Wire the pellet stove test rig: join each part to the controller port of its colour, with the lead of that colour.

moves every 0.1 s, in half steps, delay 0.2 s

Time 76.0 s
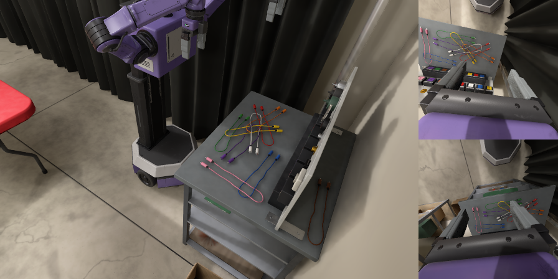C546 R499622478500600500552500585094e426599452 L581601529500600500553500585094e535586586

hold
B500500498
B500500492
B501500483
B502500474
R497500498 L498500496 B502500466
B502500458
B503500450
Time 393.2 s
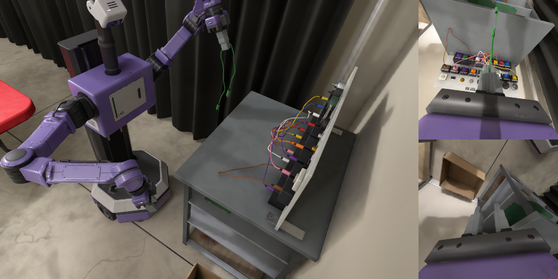C546 R472716365529596506480500598028e373671370 L532620490542587474553500585002e496629568

R500500500 L564512347503500505500
L568558365505500509500
L565598388507500511500
L560632430507500511500e548548462
L555654469507500511500e563556517
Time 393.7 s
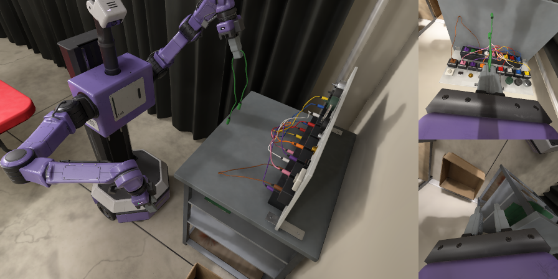C546 R471716364529596506480500598028e373671370 L542617462539589475553500585002e494622536

L553664511505500509500e571562561
L550664540505500509500e567564586
L550658562504500508500e560566598
L552650576504500508500e552570599
L556644587505500507500e543572597
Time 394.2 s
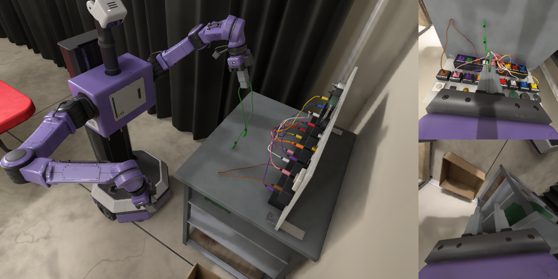C546 R472716364529596506480500598028e372671370 L553646459534592479553500585002e504632537

L558638594505500507500e534574593
L562632599505500507500e525572588
L565626602503500505500e517572585
L568624604503500505500e512572578
L570622606503500505500e507570572
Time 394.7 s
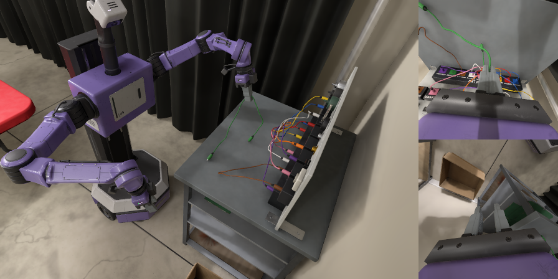C546 R471716364529596506480500598028e372671370 L564673475530594481553500585002e513646556

L570624606503500505500e502568565
L570624606503500505500e499566560
L568626602
L563626595503500502500
L552616582
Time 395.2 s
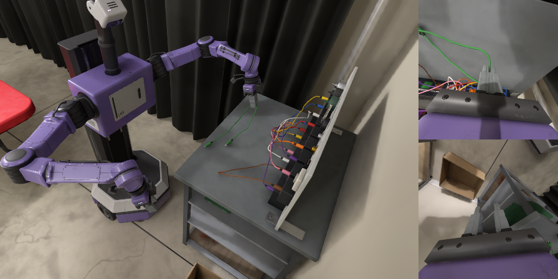C546 R471716364529596506480500598028e372671370 L577696495526595483553500585002e514659570

L541598568502500501500
L528572548
L519548530
L509530517
L505516509
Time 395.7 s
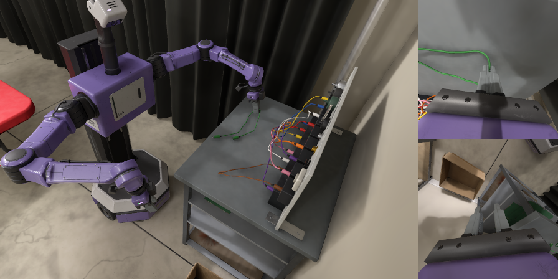C546 R472716365529596506480500598028e372671370 L586716509525595484553500585002e513668577

hold
hold
hold
hold
L516500512
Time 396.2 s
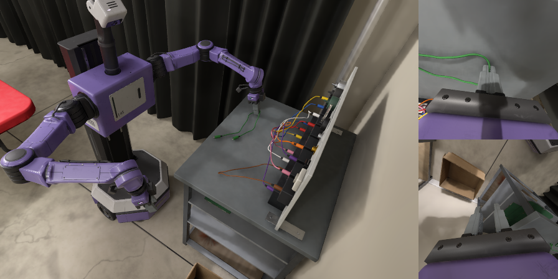C546 R471716364529596506480500598028e372671370 L587719510525595484553500585002e513669577

L533498526
L548498536
L553496539
L544498532
L530498524500500500524
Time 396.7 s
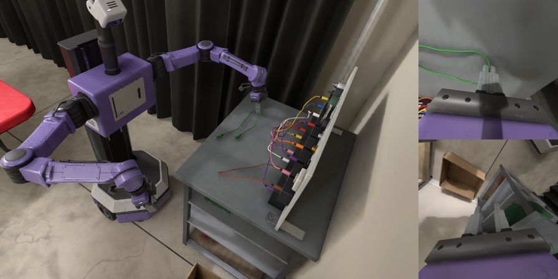C546 R471716365529596506480500598028e372671370 L592719514525596484553500585002e513669577

hold
L508498506
hold
hold
hold
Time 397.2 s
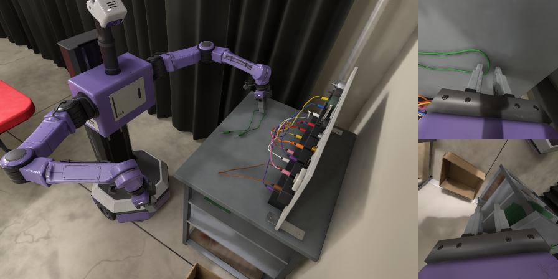C546 R471716365529596506480500598028e372671370 L597718518525596484553500584026e514669575

hold
L497472498500502500500e501502498
L493442492500510500500e501492496
L483410474499536502500
L467398451498568506500
L448418424497602508500
L430450404497626510500
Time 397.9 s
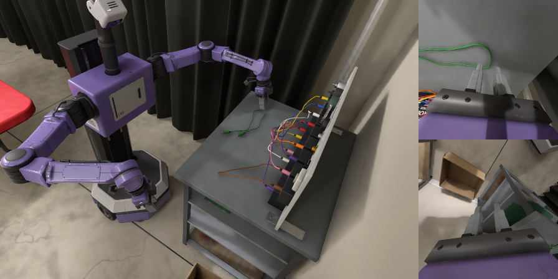C546 R472716365529596506480500598028e372671370 L595710516523596482560500580026e514668574

L417472392494642511500e524500435
L407478386493648509500
L399474382487650507500
L392468382481648508500
L388468384474646510500
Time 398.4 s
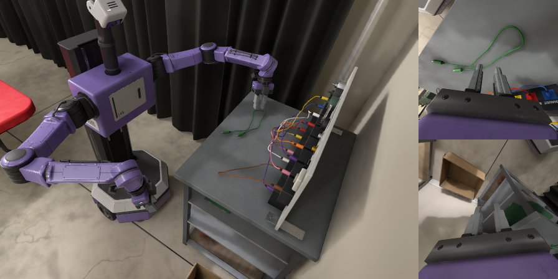C546 R471716365529596506480500598028e372671370 L582700498496596471599507508026e518665564

L385472387469642514500e512508400
L388486394465634518500
L393502403464624523500
L411522422469604524500
L430538440475580521500
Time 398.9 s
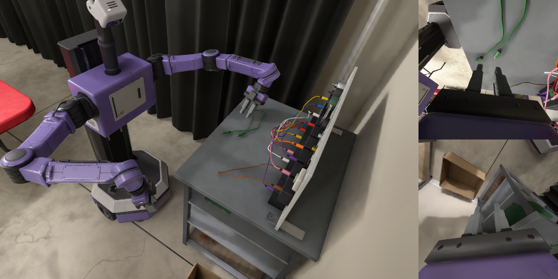C546 R471716365529596506480500598028e372671370 L560695476461589475564506424026e521665547

L456542463485552516500
L475538480
L488526493496514505500
L494516498
hold
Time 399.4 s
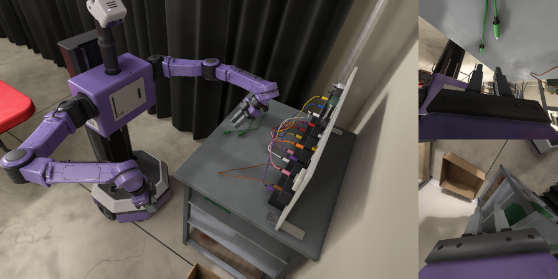C546 R471716364529596506480500598028e372671370 L549702466442580486524500403026e521669532

hold
hold
hold
L490518510
L480538520
L471562528502500501500
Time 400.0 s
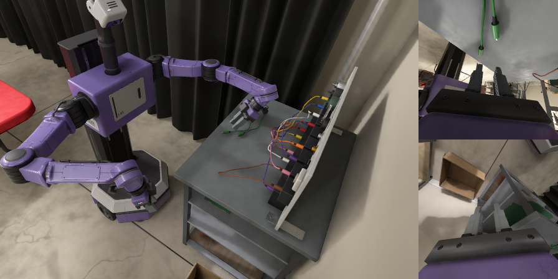C546 R471716364529596506480500598028e372671370 L549703466442580486523500403026e521670531

L470574532500502503500
L476568524
L483556515
L492538507
L498524503
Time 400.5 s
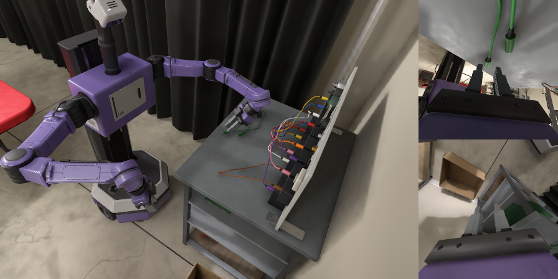C546 R471716365529596506480500598028e372671370 L544715471441579487522500402026e522676541

L500512500
hold
hold
L500500500500500500473
hold
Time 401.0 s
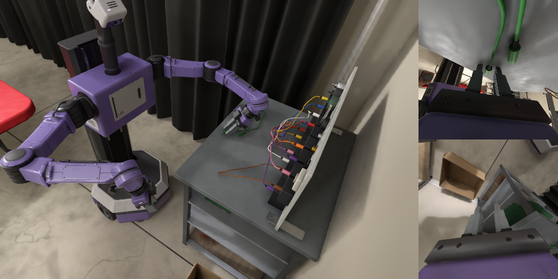C546 R471716364529596506480500598028e372671370 L544719471440579487522500402026e522679543

hold
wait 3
L498474493501490496500
L495452483503474492500
L489436466508444483500
L483438451515416478500
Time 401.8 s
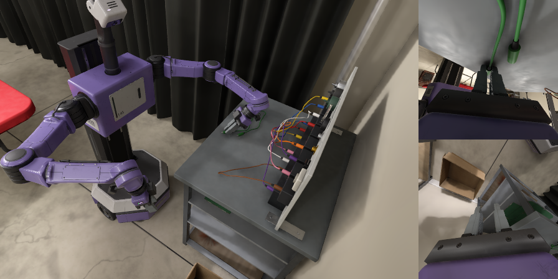C546 R472716364529596506480500598028e372671370 L544717471441580486524500403012e522677544

L480450438520392475500
L478466431523376477500
L476480427524368483500e489454530
L474492429523364487500e491452505
L472498429519362495500e490450490
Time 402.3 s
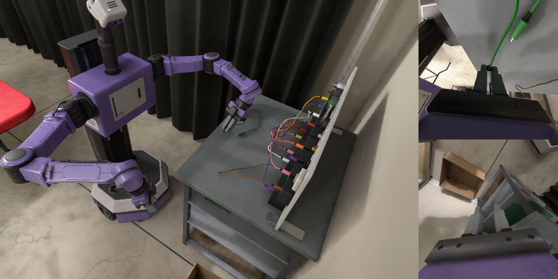C546 R471716365529596506480500598028e373671370 L540708461468589469574504433012e521669553

L470504431514360498500e489442471
L468508431504358498500e488440460
L469512432495358496500e484436452
L471514436483364489500e481434447
L476512443473374479500e474430439
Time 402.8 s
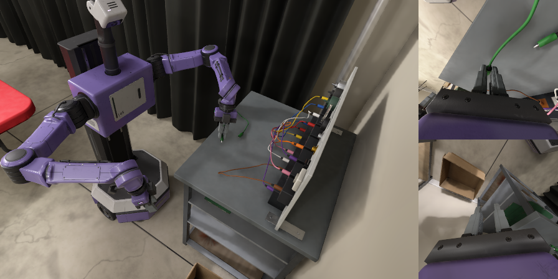C546 R471716364529596506480500598028e373671370 L536708449499594466600504509012e519661550

L482510455469398471500
L486506466470422466500
L492504478477448471500
L496500486483468479500
L499500494490482487500
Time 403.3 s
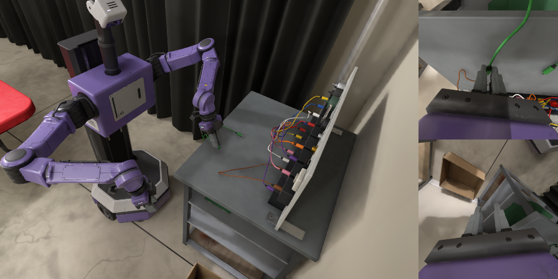C546 R471716364529596506480500598028e373671370 L531710439538586467565500576012e515648539

L500500497495490491500
L500500500
hold
hold
hold
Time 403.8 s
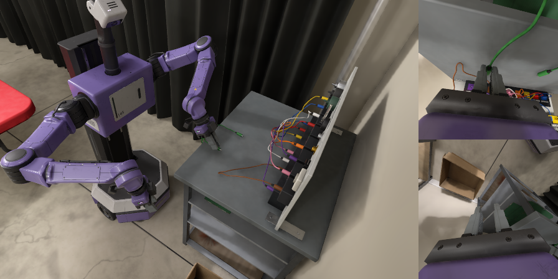C546 R471716365529596506480500598028e373671370 L531710437552579468553500585012e512644535

hold
hold
hold
B502500500
B512500500
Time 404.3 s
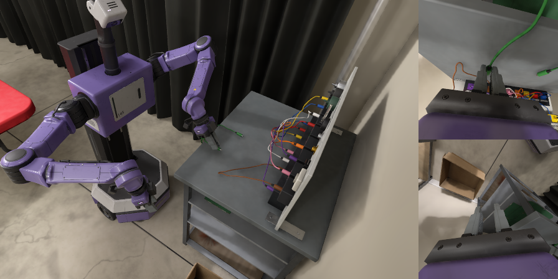C546 R471716364529596506480500598028e372671370 L531710437553579468552500585012e512644535

B527500500
B544500500
B555500501
B560500501
B560500501
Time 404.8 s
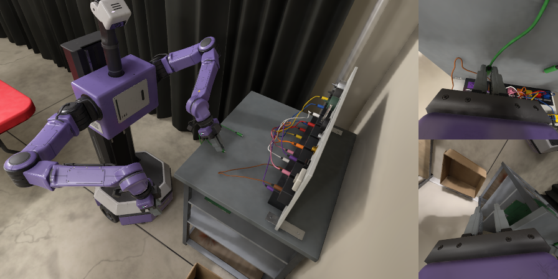C546 R478715360529595505480500598028e380671365 L537710432553578468553500585012e520644529

B554500500
B544500500
B528500500
B513500500
hold
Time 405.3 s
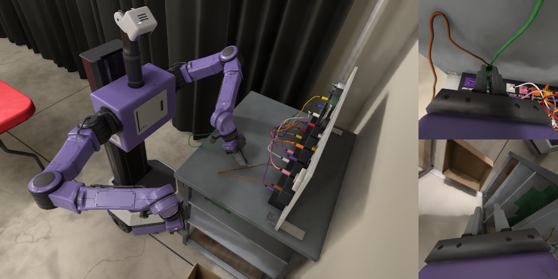C546 R504716342528596506480500598028e405671347 L563711415552579468552500585012e545644512

hold
hold
hold
hold
hold
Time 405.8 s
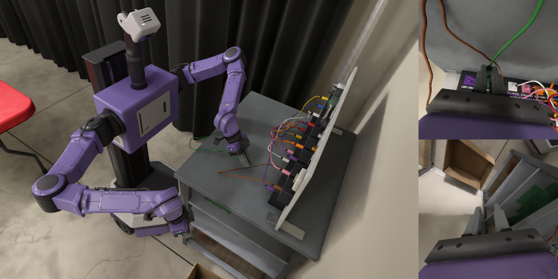C546 R505715342529596506480500598028e406671347 L564710414553579468552500585012e545644512

L502500501
L517508495
L533518490
L546520483500502500500
L553516478
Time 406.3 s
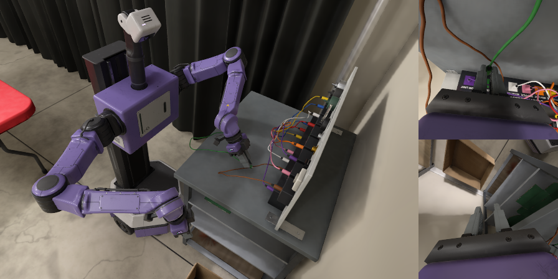C546 R505716342529596506480500598028e406671347 L564711414553579468552500585012e546644512

L553508475498502499500
L549500473e508522481
L544492473
L540484475
L532484482
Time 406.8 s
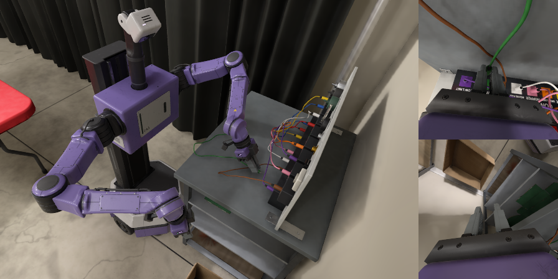C546 R505716342529596506480500598028e406671347 L573713410552579468553500585012e547648509

L524484486
L515488491
L509492495
L505496497
hold
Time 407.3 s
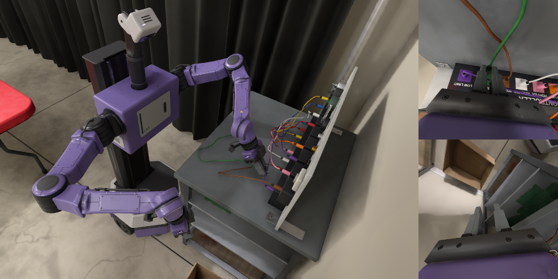C546 R505716342529596506480500598028e406671347 L579711406552579467553500585012e547649506

hold
hold
L518500486500498500500
L537500476
L549500467
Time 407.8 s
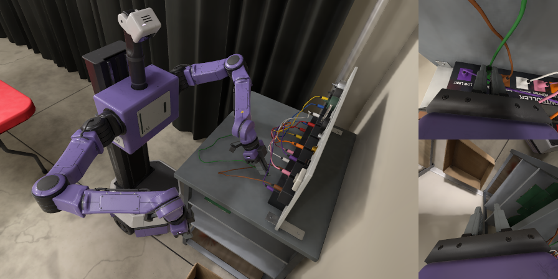C546 R505716342529596506480500598028e406671347 L580710406553578467553500585012e547649506

L549500467e502526468
L542500472
L537500478
L534500483497500498500
L532500482
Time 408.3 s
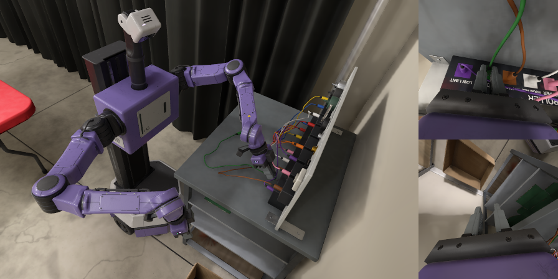C546 R505716342529596506480500598028e406671347 L588710400552579468553500585012e547653501

L529500482497500495500
L528500484
hold
hold
hold
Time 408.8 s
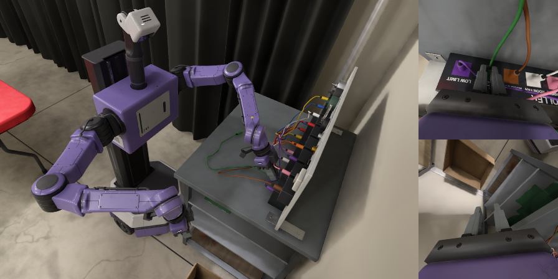C546 R504715342529595506480500598028e406671347 L590710399552579468553500585012e547655498

L508500496497498498500
L499500502
L495500503498498499500
hold
hold
hold
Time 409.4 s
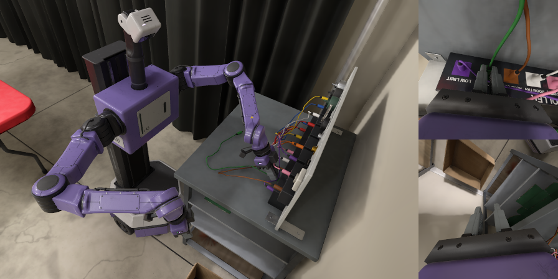C546 R505716342529596506480500598028e406671347 L590710399553579468552500585011e547654499

hold
L496500502499500502516
hold
hold
hold
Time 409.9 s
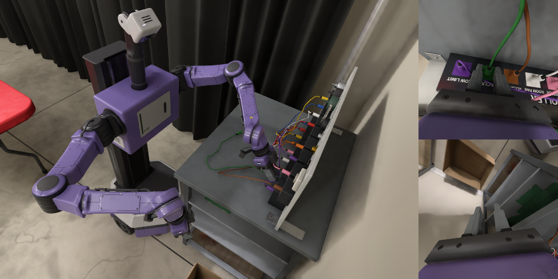C546 R505716342529596506480500598028e406671347 L590710400553579468552500585027e547653499

hold
hold
hold
hold
hold
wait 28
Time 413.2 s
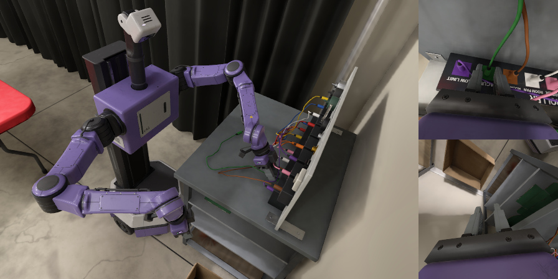C546 R505716342529596506480500598028e406671347 L590710400553579468552500585027e547653499

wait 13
L488496506
L465488521e501484524
L436472539e498466544
L407450559502498501500e492450562
L393426574503494500500e481434569
L393404584506490499500e469422572
L404386593506480499500e456416565
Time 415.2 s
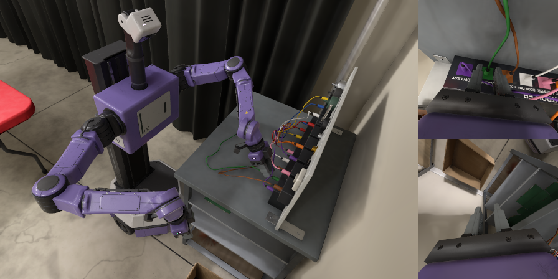C546 R505716342529596506480500598028e406671347 L582707404552579468552501585027e547649505

L419372599508472499500e444412558
L433368610512458501500e432408551
L446370623516444502500e418408542
L458398640516426505500e412412535
L472446659515406507500e411422529
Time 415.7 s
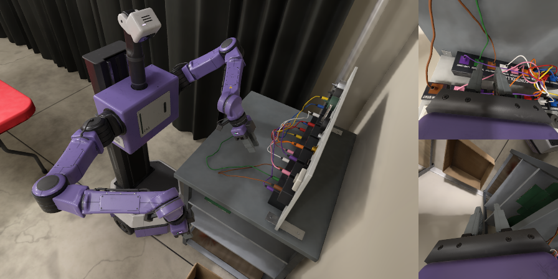C546 R505716342529596506480500598028e406671347 L565687421557579477541497591027e539634517

L484504666509392512500e426440526
L497560663502386514500e450464524
L505596652492390517500e477486533
L508614641482394516500e497504549
L507612623478410515500
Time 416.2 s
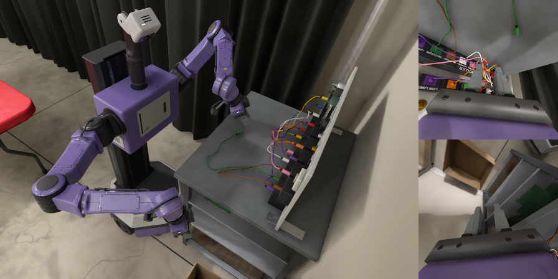C546 R505716342529596506480500598028e406671347 L560678449554583515486491599027e525621524

L506604596479430511500
L502586565484454508500
L500564536490474503500
L500542516e515512510
L501524506
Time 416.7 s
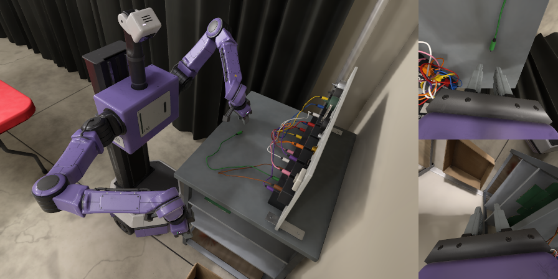C546 R505716342529596506480500598028e406671347 L561698471533590529436499577027e526622533

L500514503499498502500
hold
hold
hold
L494520495500508500500
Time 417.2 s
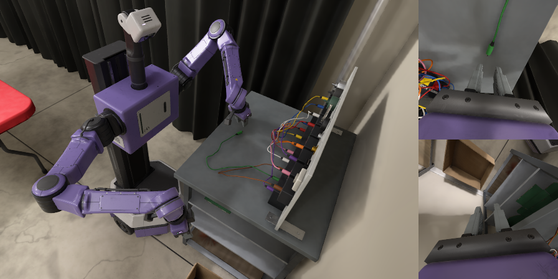C546 R505716342529596506480500598028e406671347 L561704474531591529432500573027e528624534

L489542489501514498500
L486566486501520498500e524520486
L485574483501522498500e529524482
L489568489
L493554492
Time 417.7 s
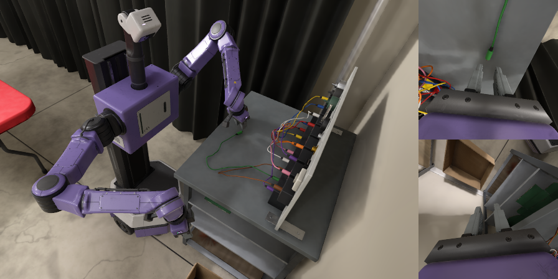C546 R505716342529596506480500598028e406671347 L560709472532590528435500576027e529625533

L497536498
hold
L500510500
hold
hold
